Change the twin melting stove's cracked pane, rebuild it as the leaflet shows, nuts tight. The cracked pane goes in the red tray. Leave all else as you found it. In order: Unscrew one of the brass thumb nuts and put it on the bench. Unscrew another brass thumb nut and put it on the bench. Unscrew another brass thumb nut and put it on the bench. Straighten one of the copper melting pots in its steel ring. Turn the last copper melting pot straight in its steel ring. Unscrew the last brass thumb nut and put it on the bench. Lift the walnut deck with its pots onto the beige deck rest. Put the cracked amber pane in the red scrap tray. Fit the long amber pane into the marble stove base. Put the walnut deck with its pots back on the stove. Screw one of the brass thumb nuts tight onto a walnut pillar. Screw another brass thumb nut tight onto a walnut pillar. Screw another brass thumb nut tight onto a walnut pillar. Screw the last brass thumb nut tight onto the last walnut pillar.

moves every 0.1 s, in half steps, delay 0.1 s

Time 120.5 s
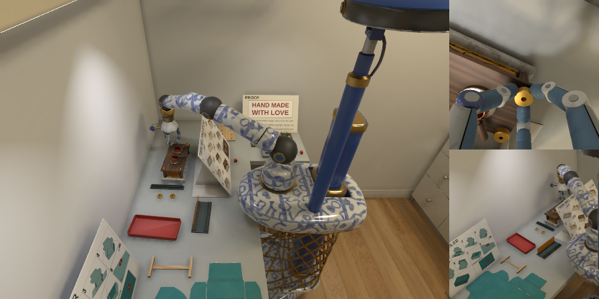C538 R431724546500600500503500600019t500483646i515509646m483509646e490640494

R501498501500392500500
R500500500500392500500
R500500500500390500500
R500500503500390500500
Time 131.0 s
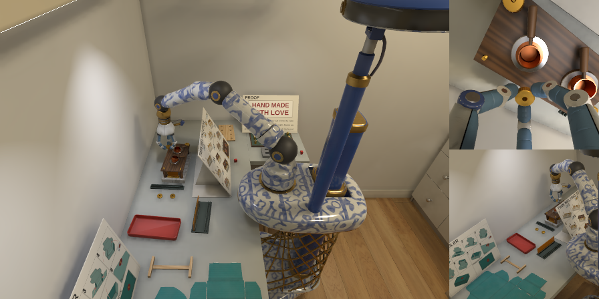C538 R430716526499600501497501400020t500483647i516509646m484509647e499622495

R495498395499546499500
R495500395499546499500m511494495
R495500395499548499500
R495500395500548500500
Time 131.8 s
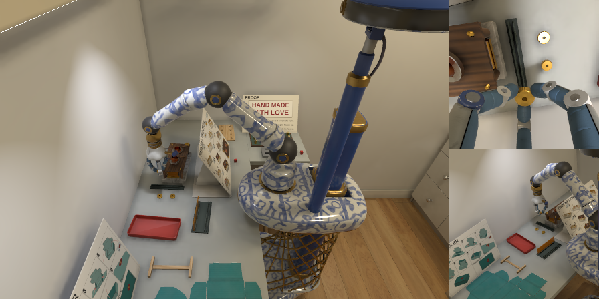C538 R427716479500600501431500427020t500483646i516509646m484509647e497612468

R496512399500550500500e492506437
R495532410499552499500
R498562443499554499500
R500588476500552500500
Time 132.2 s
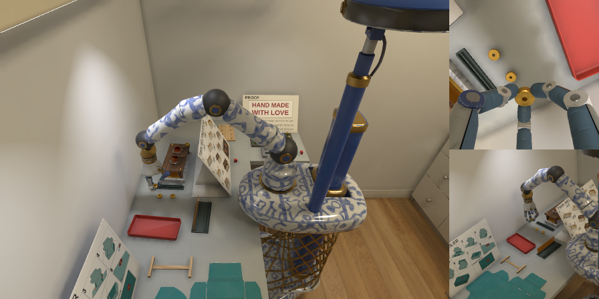C538 R426719457500600500409500458020t500483646i516509646m484509647e495613453

R500592494499544501500
R500580500500536503500
R501558501500524503500
R501538501500512500500
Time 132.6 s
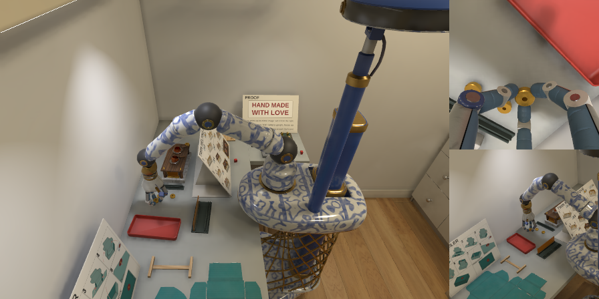C538 R426738453500600500400500492020t500483646i516509646m484509647e488624449

R500526503
R499520501t500506498i494495497m507495497
R500510500
hold
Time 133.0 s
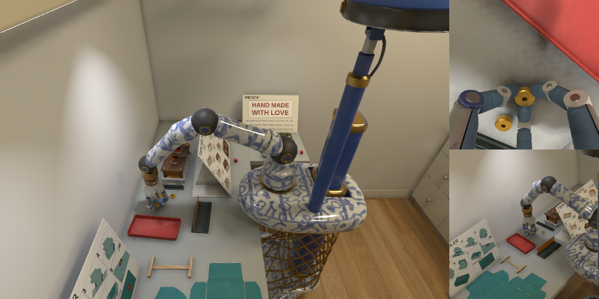C538 R426745453500600500400500497020t500483646i516509646m484509647e486628448

Rt500507497
hold
Rt500505498i495497498m505497498
Rt500502499i498499499m502499499
Rt500499500i501500500m499500500
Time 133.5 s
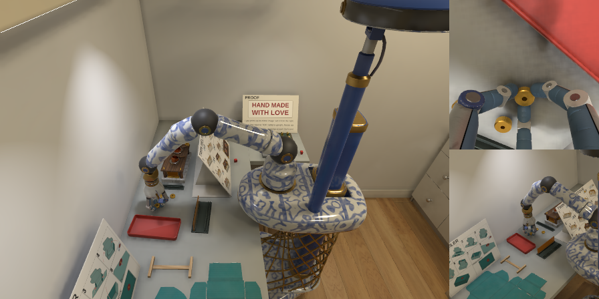C538 R426746453500600500400500497020t500483647i516509646m484509647e486628448

Rt500498500i501500500m499501500
Rt500498500i501501500m498501500
Rt500497500i502501500m497501500
Rt500493500i505503500m494503500
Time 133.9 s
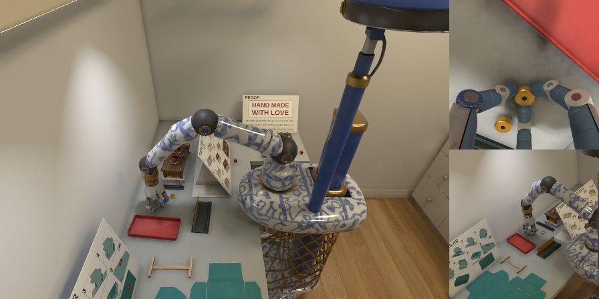C538 R426746453500600500400500497024t500481647i518509646m483510647e486628448

Rt500491500i506504500m493504500
Rt500492500i504503500m493504500
Rt500496500m495503500
Rt500501500
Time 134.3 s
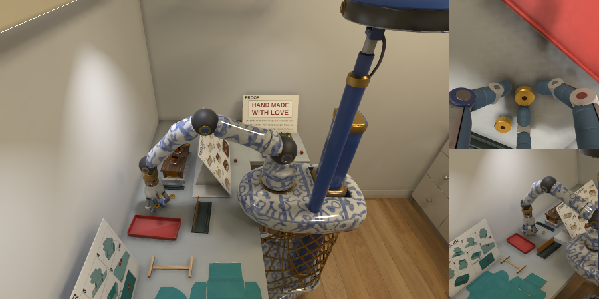C538 R426746453500600500400500497038t500472647i523513646m477513646e486628448

Rm500501500
Rt500504499i496498499m504498499
Rt500507497i491495497m509495497
Rt500500499i500500501m502499500
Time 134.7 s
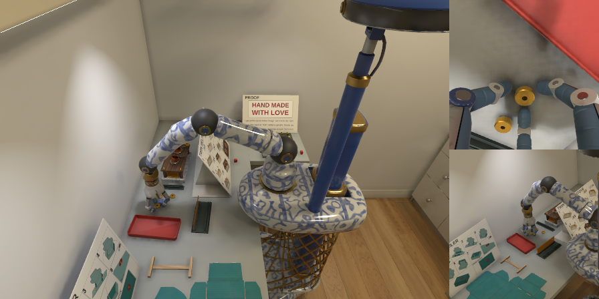C538 R426746453500600500400500497036t500474646i522512646m476514646e486628448

R500496500t500495501i506503501m496502501
R500480500500498500500t500488502i512507502m489506502
R500456500500492500500
R500428500500478500500
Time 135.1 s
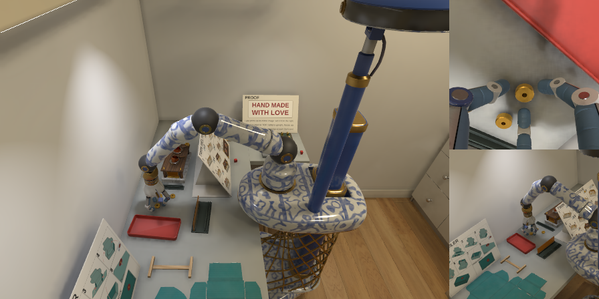C538 R426742453500600500400500495045t500469647i526515647m473515646e487627448

R500406500500464500500
R503396503500458500500
R503400513500456500500
R510422542500452500500
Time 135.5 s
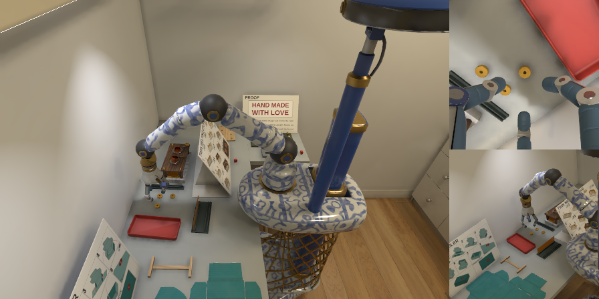C538 R426722454499600500405499469053t500465647i530517647m470517647e493616451

R518448572500450497500
R523470592500452497500
R525486601500456500500
R526492602500458500500
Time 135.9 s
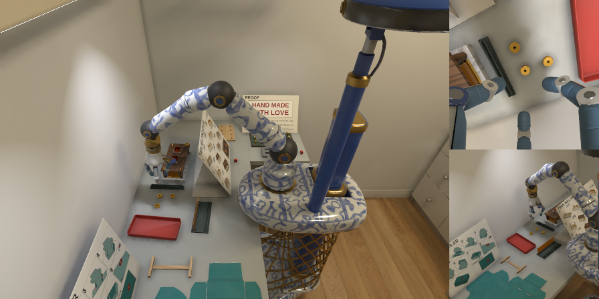C538 R430712470499600500423499437054t500465647i530517647m470517647e500608461

R526492602501458499500
R525492601501458499500
R527494599500458500500
R524494594500460500500
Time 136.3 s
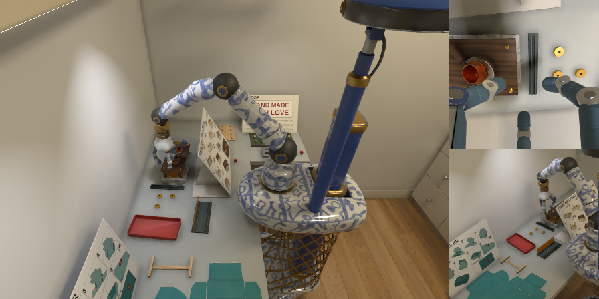C538 R436710493499600500447500415054t500465647i530517647m470517647e504606473

R522494582500466500500
R514496557500476500500
R508496536501486499500
R505498514501492499500
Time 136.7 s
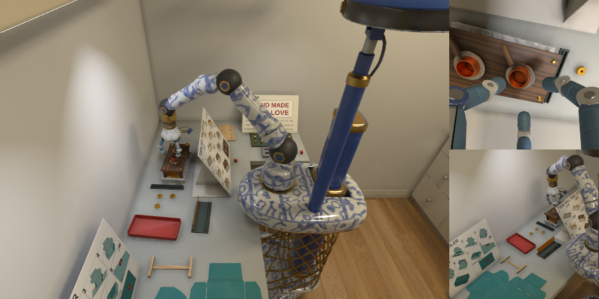C538 R441709509499600500468499405054t500465647i530517647m470517647e507606483

R501500504
hold
hold
R503502500499492508500
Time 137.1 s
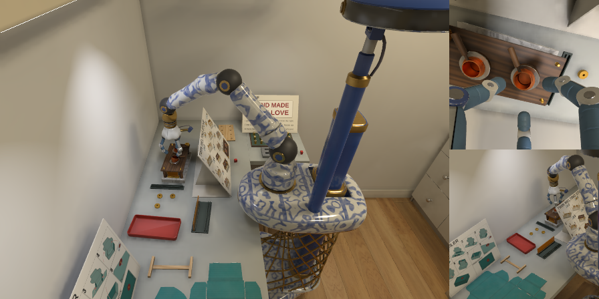C538 R441709510500600500470500405054t500465647i530517647m470517647e507607484

R507506502499482517500
R510510505497476521500
R508512506496474525500
R507512505496472525500
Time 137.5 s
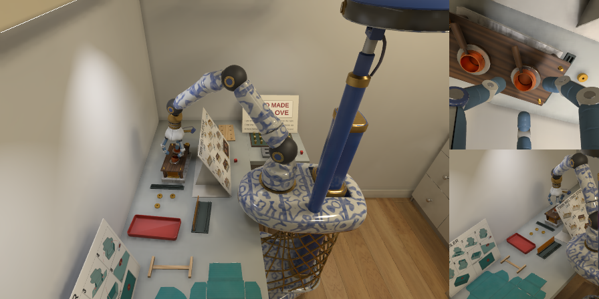C538 R442711511487599498484496401054t500465647i530517647m469517647e512604487

R507512505496472525500
R505512503497478521500
R503514503499484517500
R497518500498490510500
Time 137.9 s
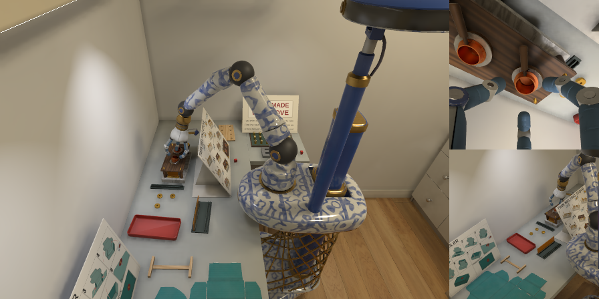C538 R443714511472596492504493400054t500465647i530517647m469517647e519602494

R496522498
R494524500
R495520497
hold
